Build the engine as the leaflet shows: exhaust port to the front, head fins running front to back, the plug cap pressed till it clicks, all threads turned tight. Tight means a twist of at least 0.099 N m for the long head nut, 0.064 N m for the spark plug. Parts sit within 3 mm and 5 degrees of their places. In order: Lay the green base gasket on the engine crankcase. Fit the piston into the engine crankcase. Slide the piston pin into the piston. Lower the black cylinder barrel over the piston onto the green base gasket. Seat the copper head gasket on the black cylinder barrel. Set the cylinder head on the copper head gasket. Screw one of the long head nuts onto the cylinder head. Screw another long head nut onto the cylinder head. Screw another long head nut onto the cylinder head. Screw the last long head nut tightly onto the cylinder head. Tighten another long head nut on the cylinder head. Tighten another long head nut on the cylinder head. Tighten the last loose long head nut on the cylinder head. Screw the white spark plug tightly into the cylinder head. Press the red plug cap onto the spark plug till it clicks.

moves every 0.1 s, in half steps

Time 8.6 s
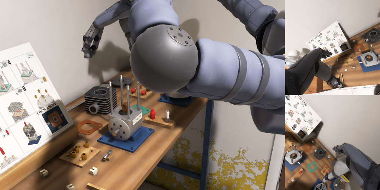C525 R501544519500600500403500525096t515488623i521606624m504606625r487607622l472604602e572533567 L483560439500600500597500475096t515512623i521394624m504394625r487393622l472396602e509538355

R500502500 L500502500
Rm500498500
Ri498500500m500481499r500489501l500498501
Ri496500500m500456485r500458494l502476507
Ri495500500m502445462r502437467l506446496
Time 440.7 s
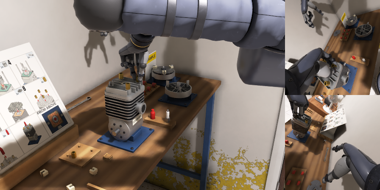C525 R472573560500600500432500427096t515488623i524604625m507606625r490540566l479539559e565520579 L497593482500600499533499405005t516464624i524444626m505443625r490458557l478458551e485523385

L499502498500572500500
L496502499502564501500r499499499
L496500501502560499500e499514489
L496500501501562498500e494560492
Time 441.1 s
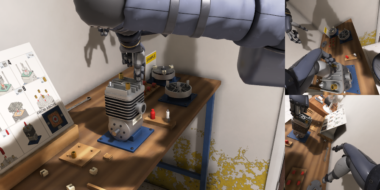C525 R472573560500600500432500427096t515488623i524604625m507606625r490540566l479539559e565520579 L497592482500600500485500401004t516463624i524445626m505443625r490457556l478458550e486521383

L496502501500570500500e493582502
L496502501500578500500t498489496m501505498
L498502501500586500500
L499502502500598500500t498490497i498509497
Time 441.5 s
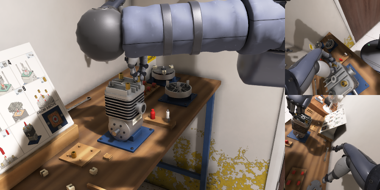C525 R472573560500600500432500427096t515488623i524604625m507606625r490540566l479539559e565520579 L496593482499600500432500427004t516462624i525444626m506444625r489457556l478458550e484536387

L499502502500610500500e500522593
L500502500500616500500
L500502500500616500500e512494611
L502502501498616499500t499491497m500505498
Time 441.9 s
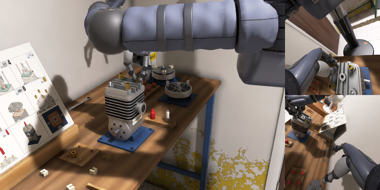C525 R472574560500600500432500427096t515488623i524604625m507606625r490540566l479539559e565520579 L496593482500600501400500503004t515463624i525445626m506443625r489457556l478458550e486540408

L502502501499616502500e525486600
L500502500499616502500t500489496
L500502500499600502500e525478571
L500502500498558501500
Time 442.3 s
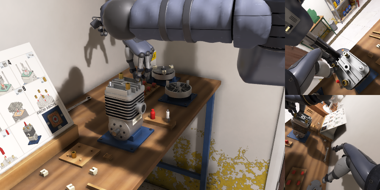C525 R472573560500600500432500427096t515488623i524604625m507606625r490540566l479539559e565520579 L496592483500600500430500571004t515463624i525445626m506444625r489457556l478458550e491538426

Lt500490497m500504498
L501502498500502500500t500492498
Lt500493498i497507497m500502499
hold
Li498506497
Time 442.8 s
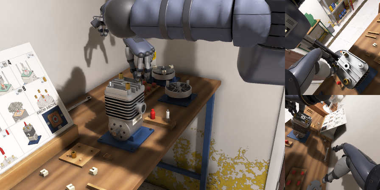C525 R472573560500600500432500427096t515488623i524604625m507606625r490540566l479539559e565519579 L496593483500600500432500574004t514464624i524445625m506444625r489457556l478458550e492537428

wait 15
Lt502492498
hold
hold
hold
hold
hold
hold
hold
Lt501493498i498506498
Lt500497499i499502499m500501500
Lt500501500i500499500m500499500
Lt500502500i500498500m500498500
Lt500503500i500497500m500497500
Lt500504500i500496500m500496500
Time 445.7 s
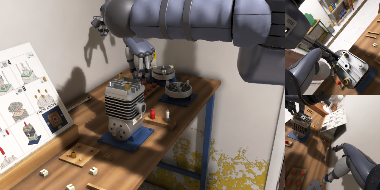C525 R472573560500600500432500427096t515488623i524604625m507606625r490540566l479539559e565519579 L496592483500600500432500574010t515466624i525442626m506441625r489457556l478458550e492537428

Lt500505500i500493500m500494500r500500503l501502503
Lt500503500i499495500m500496500r500501504l500501503
Lr500502507l501502506
Ll500501503
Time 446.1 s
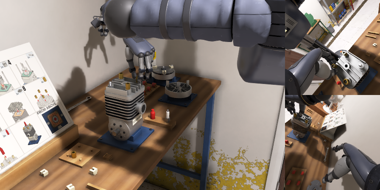C525 R472573560500600500432500427096t515488623i524604625m507606625r490540566l479539559e565519579 L496592483500600500432500573019t515470624i524436626m506436625r490459562l478460555e492537428

L501502498500498500500r500499503
L501502498500460500500r500500502l500500502
L498502499502414501500r500500502e479512447
L497502497502388501500
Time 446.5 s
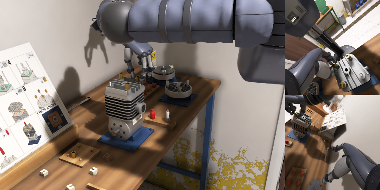C525 R472573560500600500432500427096t515488623i524604625m507606625r490540566l479539559e565519579 L496592483499600500408499540019t515470624i524436626m506436625r490459565l478460558e490539423

L497502495500382500500r500500501l501500502e472510403
L499502496500382500500r500501501
L501500498500382500500e483494386
L502500501502382501500l500501501
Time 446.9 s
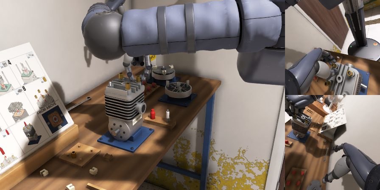C525 R472573560500600500432500427096t515488623i524604625m507606625r490540566l479539559e565519579 L496593482499600499411499455019t515470624i524436626m506436625r490460566l479460559e485540401

L502500499502384501500e497476396
L502500499502398499500e500460421
L500500500502414499500e501444442
L502500501502424501500
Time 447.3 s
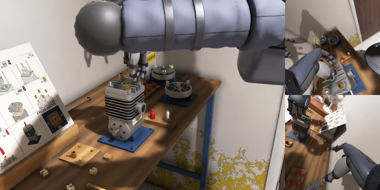C525 R472573560500600500432500427096t515488623i524604625m507606625r490540566l479539559e565519579 L496593482500600499462499407019t515470624i524436626m506436625r490460566l478461560e485533384

L502500501502428501500
L502502499502432501500e505458491
L502502499500434500500e501502488
L502502499500432500500e498550493
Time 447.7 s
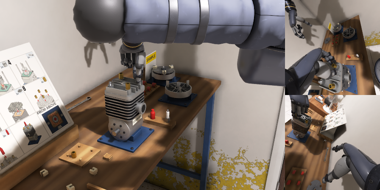C525 R472573560500600500432500427096t515488623i524604625m507606625r490540566l479539559e565520579 L497592482500600499511499401019t515470624i524436626m506436625r490460566l478461560e485527381

Re500498500 L500504500500418500500e500586506
L498502501500402500500e499576535
L499502502500390500500
L501500504499386502500
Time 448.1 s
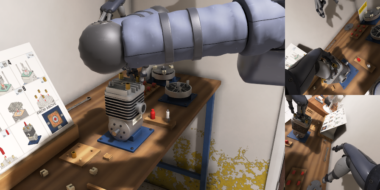C525 R472573560500600500432500427096t515488623i524604625m507606625r490540566l479539559e565520579 L497593482501600500575499434019t515470624i524436626m506436625r490460566l478461560e485542387

L501500504499416502500
L501502502499462502500
hold
hold
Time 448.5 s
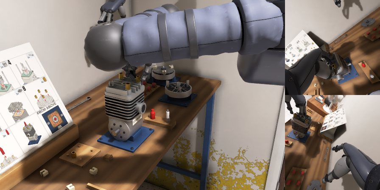C525 R472573560500600500432500427096t515488623i524604625m507606625r490540566l479539559e565520579 L497592482500600500590500457019t515470624i524436626m506436625r490460566l478461560e485545397

hold
hold
hold
hold
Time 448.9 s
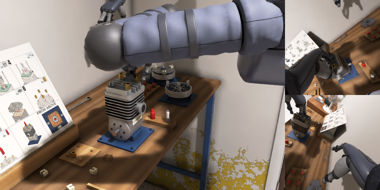C525 R472573560500600500432500427096t515488623i524604625m507606625r490540566l479539559e565520579 L497592482500600500590500457019t515470624i524436626m506436625r490460566l478461560e485545397

hold
hold
hold
Lt500495500i500506500m500505500
hold
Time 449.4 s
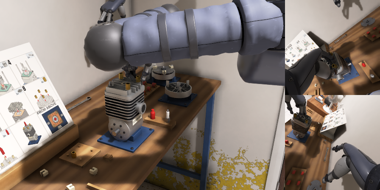C525 R472573560500600500432500427096t515488623i524604625m507606625r490540566l479539559e565520579 L497592482500600500590500456017t515469624i524437626m506437625r490460566l478461560e485545397

Lt500495500i500506500m500505500
Lt500495500i500506500m500505500
Lt500501500i500506500m500505500
Lt500498499i500503499m500501499
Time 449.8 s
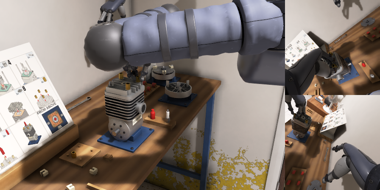C525 R472573560500600500432500427096t515488623i524604625m507606625r490540566l479539559e565520579 L497592482500600500590500456008t515466625i524443627m506443626r490460566l478461560e485545397

Lt501493498i499504498m500502498l501500499
Lt501487496i498505497m500503497r500500497l501500497
L502502499500514500500t502484495i498507497m500505498e497486487
L500502500500558500500t502486495r500500497l501500497
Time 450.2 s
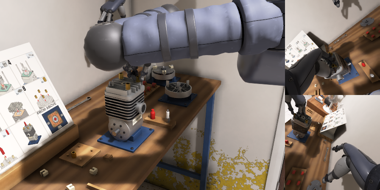C525 R472573560500600500432500427096t515488623i524604625m507606625r490540566l479539559e565520579 L497593482500600500588500453006t515464624i524443626m506443625r490460564l479461558e485544396

L500502500501596498500t502487496r500500497l501499497
L501502498501602498500e501470418
L501502498502594501500r500500497l500500498e502454445
L500502500502586501500t501488496i498509497r500499497l500500498
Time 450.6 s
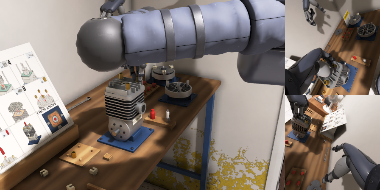C525 R472573560500600500432500427096t515488623i524604625m507606625r490540566l479539559e565520579 L497593482500600499537499407005t516463624i524442626m506444625r490460561l479460555e485538382

L500502500500580500500
L500502500500576500500
L500502500500576500500r500499498l500499498
L500502500501578498500e497510518
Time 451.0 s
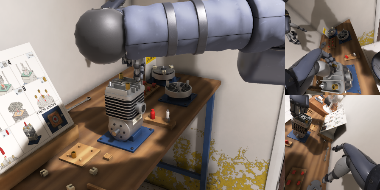C525 R472573560500600500432500427096t515488623i524604625m507606625r490540566l479539559e565520579 L496593482500600499481499402004t517463624i525443626m506444625r490459558l479460553e485536380

L500502500501578498500
L500502500500586500500t498489496r500499499l500499499
L502502501500600500500
L502502501500610500500e500510593
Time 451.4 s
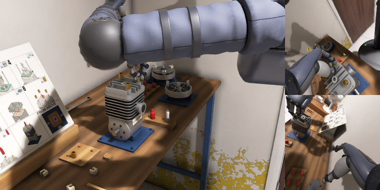C525 R472573560500600500432500427096t515488623i524604625m507606625r490540566l479539559e565520579 L496593482500600499425500434004t516463624i525443626m506444625r490458556l478459551e485542391

L502502501502616501500r499499499l500499500
L502502501502618501500e512492611
L502502501499618502500
L500502500499618502500e524476604
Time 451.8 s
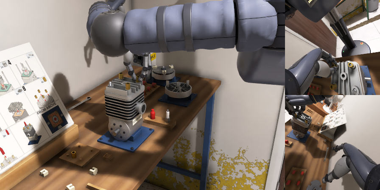C525 R472574560500600500432500427096t515488623i524604625m507606625r490540566l479539559e565520579 L496593483500600501401500514004t516463624i524444626m506445625r489457556l478458551e487542414

L501502498499618502500
L501502498499600502500
L501500498499556502500
hold
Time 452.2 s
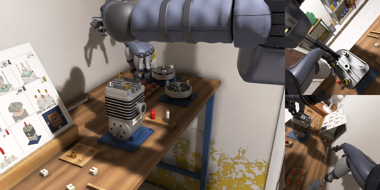C525 R472574560500600500432500427096t515488623i524604625m507606625r490540566l479539559e565520579 L497593483501600500431501573004t516463624i524444626m506445624r489457556l478458551e492539427

hold
hold
L499502498499500502500t497489496m500502499
hold
L499502498499500502500t497491497m500501499
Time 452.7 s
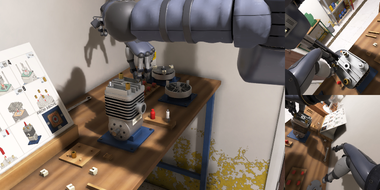C525 R472573560500600500432500427096t515488623i524604625m507606625r490540566l479539559e565520579 L497593483501600500432500573004t516463624i524444626m506445624r489457556l478458551e492539427

Lt497492498i498506498
Lt497491497
Li498507497
Lt498492498i499507498
Lt499491497
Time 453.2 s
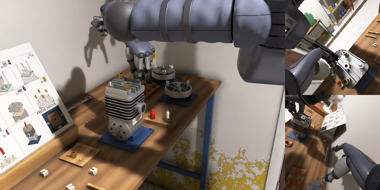C525 R472573560500600500432500427096t515488623i524604625m507606625r490540566l479539559e565520579 L496593483500600500432500573004t514463624i524444626m506445624r489457556l478458551e492539428

Lt499489496i498508497m500503499
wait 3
Lt500495499i499503499m500501500
Lt500501500i500499500m500499500
Lt500502500i500498500m500498500
Lt500503500i500497500m500497500
Lt500503500i500496500m500496500
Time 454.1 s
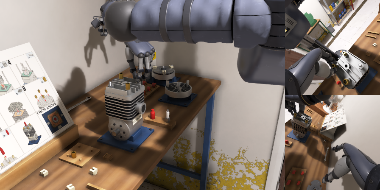C525 R472573560500600500432500427096t515488623i524604625m507606625r490540566l479539559e565520579 L496593483500600500432500573008t514466624i524442626m505442625r489457556l478458551e492539427

Lt500506500i500492500m500493500r500501502l501501502
Li500494500m501492500r500501504l500501502
Lt501503500m501495501r501503505l501502505
Lm501499501r500501506l500501503
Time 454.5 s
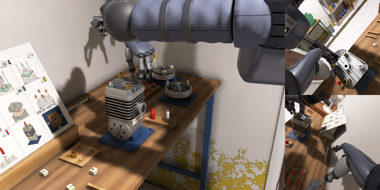C525 R472573560500600500432500427096t515488623i524604625m507606625r490540566l479539559e565520579 L496593482500600500432500573021t514471624i524435626m506434625r490459559l478459554e492539427

Lr500500504l501501505
L502498501r500499503l501501504
L502492501r500500502
L499482498500498500500r500500502e497482495
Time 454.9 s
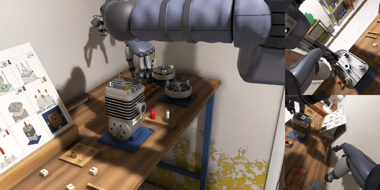C525 R472573560500600500432500427096t515488623i524604625m507606625r490540566l479539559e565520579 L496592483500600500432500573021t515471624i524435626m507435626r490459564l479461559e492538427

L497472497500492500500l500500501e495476495
L490466491500478500500r500500501e490466483
L481466485500462500500e484468467
L470474480500442500500e480480449
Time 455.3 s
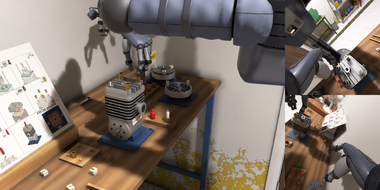C525 R472574560500600500432500427096t515488623i524604625m507606625r490540566l479539559e565520579 L494585481500600500421500562021t515471624i524435626m507435626r490459566l479461560e490533423

L464484474500426500500
L459492468500418500500
L459498466500414500500e479500407
Re498492499 L459500468500412500500e483498402
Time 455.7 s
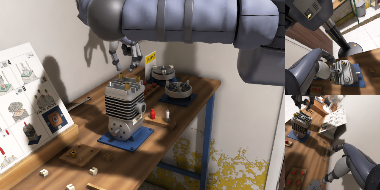C525 R472574560500600500432500427096t515488623i524604625m507606625r490540566l479539559e565520579 L486582475500600500400500507021t515471624i524435626m507435626r490459566l479461560e485533407

L459500468500412500500e491496402
L459502468502412501500e498500398
L459506468502412501500e505500398
L459510468500412500500e509492403
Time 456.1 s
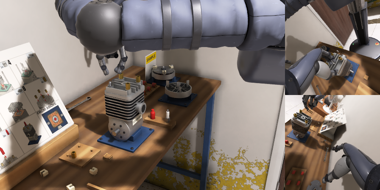C525 R472573560500600500432500427096t515488623i524604625m507606625r490540566l479539559e565519579 L477582468499600500417499444021t515471624i524435626m507435626r490459566l479461560e485533386

Re502504501 L459516468501412498500e516492409
L458520470500412500500e519490414
L458526470500412500500e521488423
L461540469502412501500e522488433
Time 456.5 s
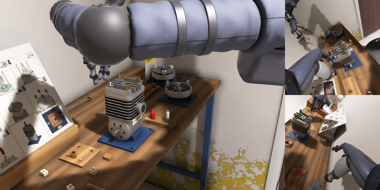C525 R472574560500600500432500427096t515488623i524604625m507606625r490540566l479539559e565520579 L468586461500600499469499405021t515471624i524435626m507435626r490459566l479461560e488532368

L459552468502412501500e521482446
L460564471500416500500e514488464
L464572474500420500500e508510477
Re500502500 L465580474500422500500e509546482
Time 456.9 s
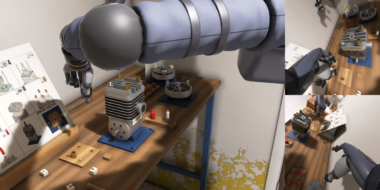C525 R472573560500600500432500427096t515488623i524604625m507606625r490540566l479539559e565520579 L459599455501600500531500405021t515471624i524435626m507435626r490459566l479461560e492531359

L462586473500418500500e508574492
L458584472499418502500e508574500
L464582474499424502500e505564512
L470568480499436502500e501548519
